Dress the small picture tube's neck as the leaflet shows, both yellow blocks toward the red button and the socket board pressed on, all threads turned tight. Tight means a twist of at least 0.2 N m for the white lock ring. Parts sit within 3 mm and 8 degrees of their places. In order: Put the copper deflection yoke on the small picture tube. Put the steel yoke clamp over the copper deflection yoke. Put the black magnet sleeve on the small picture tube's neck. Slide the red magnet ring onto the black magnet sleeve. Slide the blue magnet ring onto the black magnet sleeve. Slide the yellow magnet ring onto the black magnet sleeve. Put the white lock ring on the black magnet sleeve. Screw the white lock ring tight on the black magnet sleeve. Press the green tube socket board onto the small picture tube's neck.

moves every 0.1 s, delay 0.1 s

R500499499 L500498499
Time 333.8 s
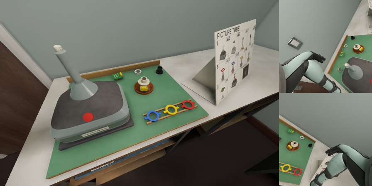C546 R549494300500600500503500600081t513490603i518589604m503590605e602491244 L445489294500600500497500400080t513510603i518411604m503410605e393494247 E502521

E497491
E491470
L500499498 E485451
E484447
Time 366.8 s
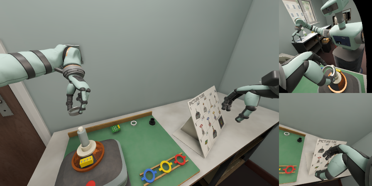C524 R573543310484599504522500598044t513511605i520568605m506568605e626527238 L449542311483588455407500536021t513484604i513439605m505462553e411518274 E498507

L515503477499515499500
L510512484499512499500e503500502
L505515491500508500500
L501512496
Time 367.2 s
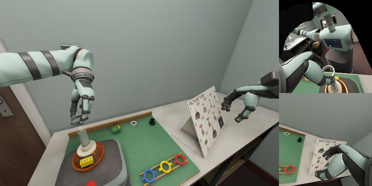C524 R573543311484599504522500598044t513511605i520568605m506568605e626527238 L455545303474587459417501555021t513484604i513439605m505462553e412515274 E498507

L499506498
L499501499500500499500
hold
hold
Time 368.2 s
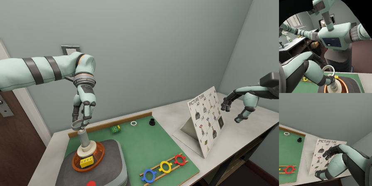C524 R573543311484599504522500598044t513511605i520568605m506568605e626527238 L455548303474588460417501556021t513484604i513439605m505462553e411517274 E498507

hold
hold
L499509499501500501500
L499519500
L499526500
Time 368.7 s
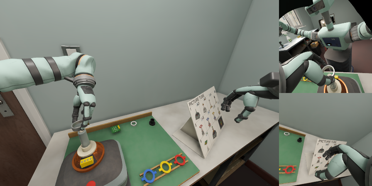C524 R573543311484599504522500598044t513511605i520568605m506568605e626527238 L455550303473588460417500556021t513484604i513439605m505462553e411517274 E498507

L499531499
L499529498
L500523498
L500516498
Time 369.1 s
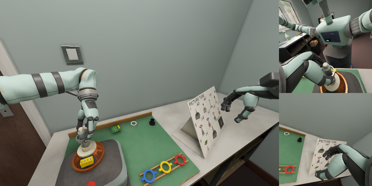C524 R573543311484599504522500598044t513511605i520568605m506568605e626527238 L455563303473587460417500556021t513484604i513439605m505462553e408524276 E498507

L499510498
L499508499
L499508499
L500509499
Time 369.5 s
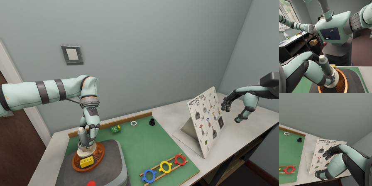C524 R573543311484599504522500598044t513511605i520568605m506568605e626527238 L455569303473588460417500556021t513484604i513439605m505462553e407527277 E498507

L500509499
L499505498
hold
hold
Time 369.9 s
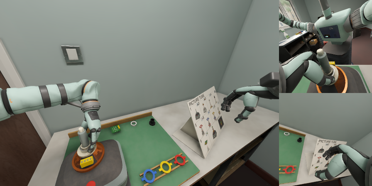C524 R573543311484599504522500598044t513511605i520568605m506568605e626527238 L455573303473588460417500556021t513484604i513439605m505462553e406529277 E498507

hold
L500499499t500493499i501507499
Lt500501500i500501500
Li500499500
Lt500502500i500498500
Li500498500
Lt500502500i500497500
Lt500503500i500497500
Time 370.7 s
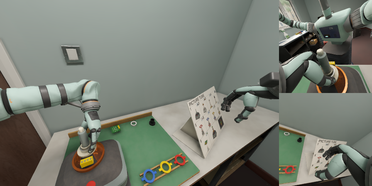C524 R573543311484599504522500598044t513511605i520568605m506568605e626527238 L455573303473588460417500556026t513487604i513435605m505462553e406529277 E498507

Li500497500m500501502
Lm500501505
hold
R497495502 L500493499t500504500i500496500m500500505
R492489509 L500484500t500503500m500500505
R486483519500498499500 L501472501
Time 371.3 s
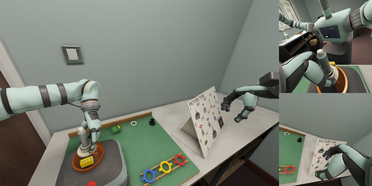C524 R572543311484599504522500598044t513511605i520568605m506568605e625526239 L455572303473588460417500556029t513490604i512432605m505463558e406528277 E498507

R480481528500497498500 L502459503m500500503
R475484536500497498500e475485539 L501456503501497499500
R472491540500497498500e471486539 L497461502503492498500
R470498541501497498500 L490468500504487498500
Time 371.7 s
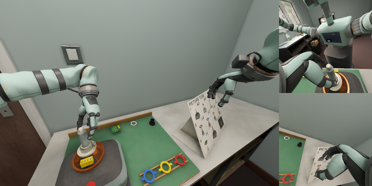C524 R564536324485599502518501598044t513511605i520568605m506568605e617521253 L456556305474588460416500555033t513492604i512429605m505463562e410521276 E498507

R470505541501497498500 L482475498505484498500
R471512540501497498500 L476481497505483497500
R472518539501497498500 L473486497505483497500
R474522538501497498500 L471490497506483498500
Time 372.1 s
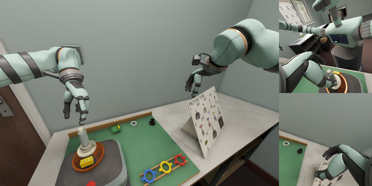C524 R552538342489599501514501599044t513511605i520568605m506568605e604519268 L449545305486592462406500534033t513492604i512429605m505463562e401518269 E498507

R476525537501497498500 L471493497506483499500
R477528535501497498500 L471495497506483499500
R478531533501497498500 L471497497506483500500e479503476
R479534531501497499500 L471499497506483500500e481503476
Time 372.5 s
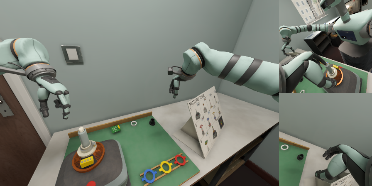C524 R541550359492600500509501600044t513511605i520568605m506568605e591523281 L437542305498595469400500508033t513492604i512429605m505463562e389520257 E498507

R480537529501497499500 L472500497506484500500e482505476
R482539527501497498500 L474501497506485501500
R484541525501497498500 L478501497505486501500
R486543522501497498500 L483501498504489501500
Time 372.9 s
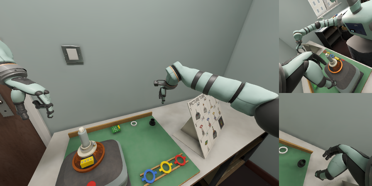C524 R531566373495600499504501600044t513511605i520568605m506568605e578532290 L424543304504598478401500483033t513492604i512429605m505463562e380522245 E498507

R488545520502497498500 L488500499503492501500
R490547516502497499500 L493499499502495501500
R493548512501497499500
R496544508501498498500
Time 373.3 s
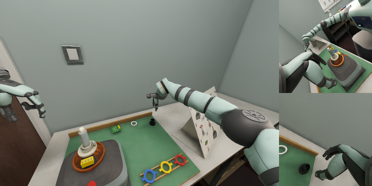C524 R525586382498600500499500600044t513511605i520568605m506568605e566544295 L418544304506598484405500470033t513492604i512429605m505463562e377524239 E498507

R498538503501498498500
R499529500
R501520498
R502511498
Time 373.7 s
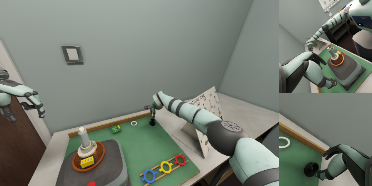C524 R524603385500600500496500600044t513511605i520568605m506568605e561554296 L418544304505599484405500470033t513492604i512429605m505463562e377524239 E498507

R501503498
hold
hold
hold
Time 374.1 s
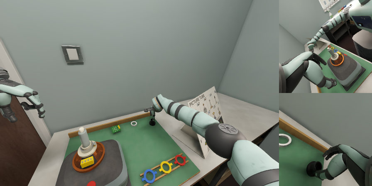C524 R524607385500600500496500600044t513511605i520568605m506568605e561556296 L418544304505599484405500470033t513492604i512429605m505463562e377524239 E498507

hold
R502498497
R503498497 L503498499
R503498497
hold
L501498499
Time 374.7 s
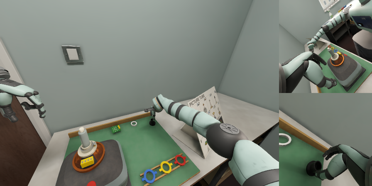C524 R524607385500600500497500600044t513511605i520568605m506568605e561556296 L418544304505599484405500470033t513492604i512429605m505463562e377524240 E498507

hold
hold
R500503497
R500510497500499500500t500503500i500498500m500498500
R500514497t500506500i500495500m500495500
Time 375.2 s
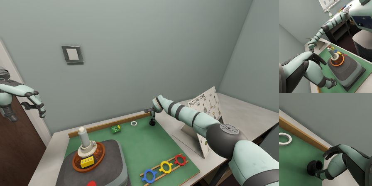C524 R524608384500600500496500600044t513511605i520568605m506568605e562556296 L418544305505599484405500470033t513492604i512429605m505463562e377524240 E498507

R501514498t500506500
R501511498t500505500i500495500m500495500
R501508497t500504500i500495500m500495500
R501504497t500504500i500495500m500495500
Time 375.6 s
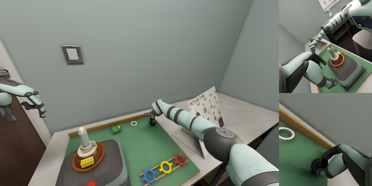C524 R524615384500600500496500600033t513517605i520562605m506562605e560560295 L418544305505599484405500470033t513492604i512429605m505463562e377523240 E498507

R501500498500500501500t500504500i500495500m500495500
Rt500504500i500495500m500495500
Rt500499500i500495500m499500500
Rt500502500i499499500m500499500
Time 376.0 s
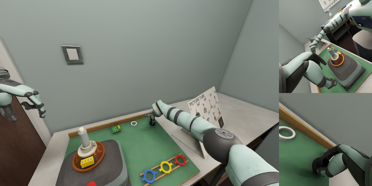C524 R524616384500600500496500600025t513520605i521557606m506558606e560561295 L418544305505599484405500470033t513492604i512429605m505463562e377524240 E498507

Rt501509498i499497499m500496499
Rt501516496i499495498m500493498
Rt501514497m500494498
Ri499494499m499493498
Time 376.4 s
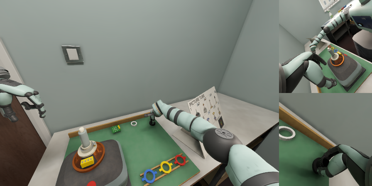C524 R524616384500600500496500600023t513521605i520556605m506557606e560561295 L418544305505599484405500470033t513492604i512429605m505463562e377524240 E498507

R501498497
Rt501513497
Ri499493498
R501491498t501514496
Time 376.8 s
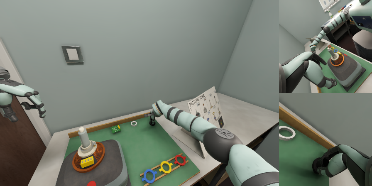C524 R524615384500600500496500600023t513521605i520556606m505557606e560561295 L418544305505599484405500470033t513492604i512429605m505463562e377523240 E498507

R501480498m500493497
R499467495500499500500
R497456492500498500500t501515496
R493450488500497500500i499493498
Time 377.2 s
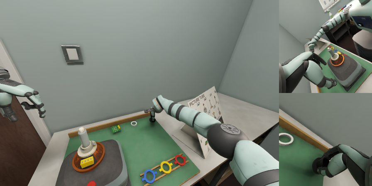C524 R523605383500600500495500600023t513521605i520556605m505557605e562556295 L418544304505599484405500470033t513492604i512429605m505463562e377523239 E498507

R488450483500497500500t501516496i499492498m500492498e506477498
R484453478500497500500t501517495m500492497
R481456475499497500500
R478459472499497500500
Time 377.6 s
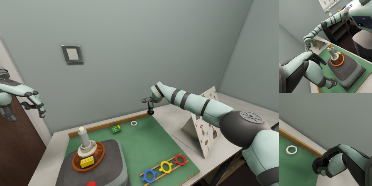C524 R517584376500600501490499600023t513521604i520556605m505557605e567544294 L418544304505599484405500470033t513492604i512429605m505463562e377523240 E498507

R477462470500497500500
R475465468500497501500
R473467467499497501500
R472469465499498500500
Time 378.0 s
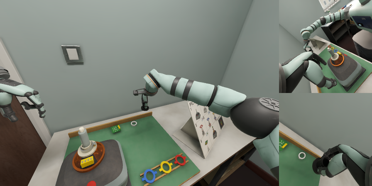C524 R506568363500600501486499599022t513522604i520556605m505557605e568533292 L418544304505599484405500470033t513492604i512429605m505463562e377523240 E498507

R471471464500498500500
R471473464500497500500
R471475463499497500500
R470477463499497500500
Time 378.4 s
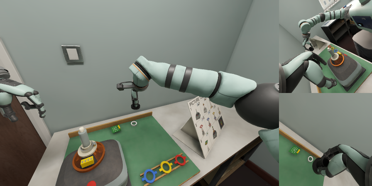C524 R493556347500600501482499598022t513522604i520556605m505557605e564523289 L418544305505599484405500470033t513492604i512429605m505463562e377523240 E498507

R469478462499497500500
R469479461500497501500
R469481461500497501500
R469483461500497500500
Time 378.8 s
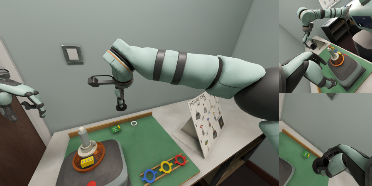C524 R479547331500600500477499597022t513522604i520556605m505557605e556515285 L419544305505599484405500470033t513492604i512429605m505463562e377523240 E498507

R468485461500497500500e474492492
R468487461499497500500
R468490461499497501500
R472494465500497501500
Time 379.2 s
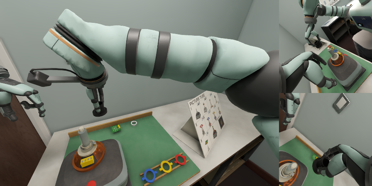C524 R464541313500600500473500596022t513522604i520556605m505557605e546509280 L419543304505599484405500470033t513492604i512429605m505463562e377523240 E498507

R478500471
R487506481500499500500
R496509492500499500500
R500507498
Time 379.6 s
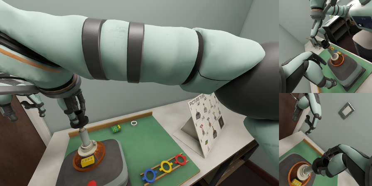C524 R455543303500600500471500596022t513522604i520556605m505557605e538507277 L419543304505599484405500470033t513492604i512429605m505463562e378523240 E498507

hold
hold
hold
hold
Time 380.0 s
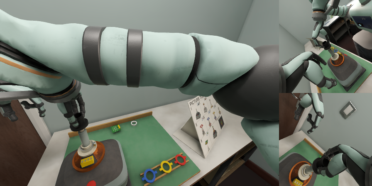C524 R455544303500600500470500595022t513522604i520556605m505557605e537508277 L419543304505599484405500470033t513492604i512429605m505463562e378523240 E498507

hold
R502499501
hold
hold
hold
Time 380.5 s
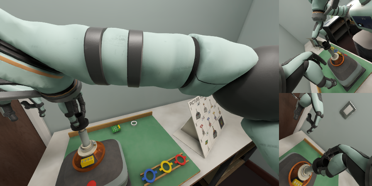C524 R455544303500600500470500595022t513522604i520556605m505557605e537508278 L419543304505599484405500470033t513492604i512429605m505463562e378523240 E498507

R501504498500500501500
R501510498
R502511499500500501500
R501509499
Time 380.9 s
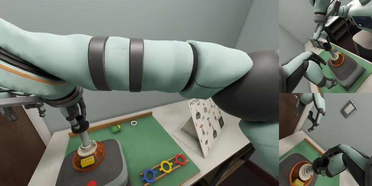C524 R455548303499600500470500595022t513522604i520556605m505557605e538509279 L419543304505599484405500470033t513492604i512429605m505463562e378523240 E498507

R501507499
R501508499
R501512499
R501518498
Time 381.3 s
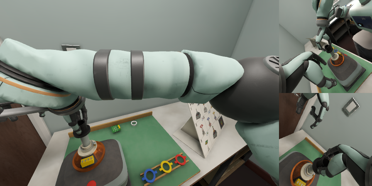C524 R455552303498600500470499595022t513522604i520556605m505557605e538511280 L419543304505599484405500470033t513492604i512429605m505463562e378523240 E498507

R502522499
R502523499e500517510
R501518499
R501511498
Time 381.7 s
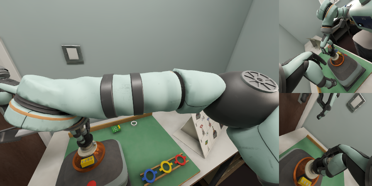C524 R455563303498600500470500595022t512522604i520556605m505557605e538517283 L419544305505599484405500470033t513492604i512429605m505463562e378524240 E498507

R501505498
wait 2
Rt501513497i499493498m500494498
Rt500504499i500498499m500498499
Rt500499500i500501500m500501500
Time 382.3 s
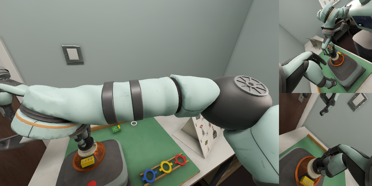C524 R455565303498600500470499595023t512522604i520556605m505557605e538519284 L419544305505599484405500470033t513492604i512429605m505463562e378523240 E498507

Rt500499500i500502500m500501500
Rt500498500i500502500m500502500
Rt500498500i500503500m500502500
Rt500496500i500504500m500504500
Ri500504500
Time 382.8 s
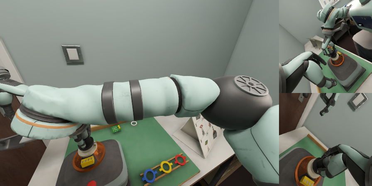C524 R455565303498600500470500595029t512519605i521559605m505560605e538519284 L419544305505599484405500470033t513492604i512429605m505463562e378523240 E498507

Rm500502500
Rt501499500
R501496499t501498500i499502500m501502500
R501488499t501495500i499505500m501505500
R503478499t500498500i499502500m500502500
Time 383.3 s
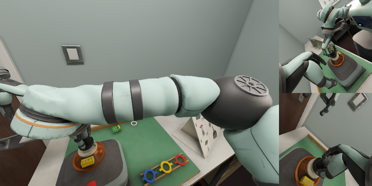C524 R455565303498600500470500595035t512516605i521563605m505563605e538518284 L419544305505599484405500470033t513492604i512429605m505463562e378523240 E498507

R510469501t500494500i500507500m500507500
R519466502500499500500t500490500i500511500m500511500
R534479504500498500500t500490500
R548494507500497500500
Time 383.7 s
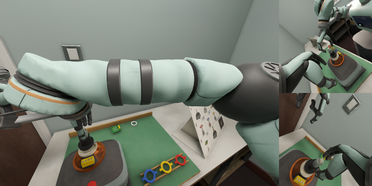C524 R459553304498600500470500595048t513510605i520570605m505570605e543512282 L419544305505599484405500470033t513492604i512429605m505463562e378523240 E498507

R554503509500497500500
R554508508500497499500e552513506
R553510507500497499500t500499500
R553512508500497499500
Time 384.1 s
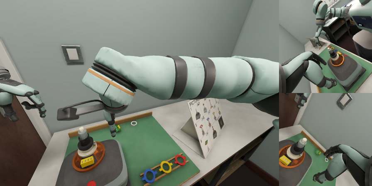C524 R481553308498600501465499594061t513503605i520576605m505576605e565514284 L419544305505599484405500470033t513492604i512429605m505463562e377523240 E498507

R552514508499497499500
R552516507499497499500
R551518507500497499500
R550519507500498499500
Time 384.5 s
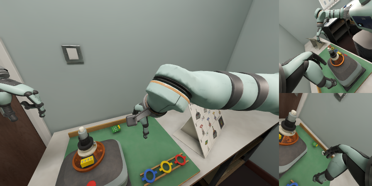C524 R503560311499600500461499592062t513502605i520576605m505577605e588521281 L418543304505599484405500470033t513492604i512429605m505463562e377523240 E498507

R548521507500497499500
R547524507500497499500
R545527506499498500500
R543530506499497500500
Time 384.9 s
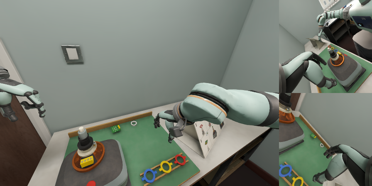C524 R525570315499600501456499590062t513502605i520576605m505577605e607529272 L418543304505599484405500470033t513492604i512429605m505463562e377523240 E498507

R540533506500497499500
R536537505500497499500
R530541504500497500500
R524543503500498500500
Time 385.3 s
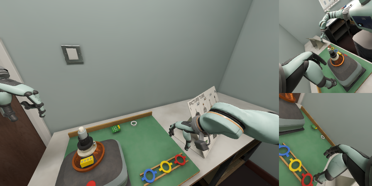C524 R542586318500600500452500588062t513502605i520576605m505577605e619537261 L418543305505599484405500470033t513492604i512429605m505463562e377523240 E498507

R515541502500498499500
R507535501501498499500
R502526499
R500516499
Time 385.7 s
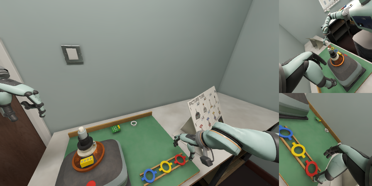C524 R550604320500600500449500586062t513502605i520576605m505577605e622543259 L418543305505599484405500470033t513492604i512429605m505463562e377523240 E498507

R500506499
R500500499
hold
hold
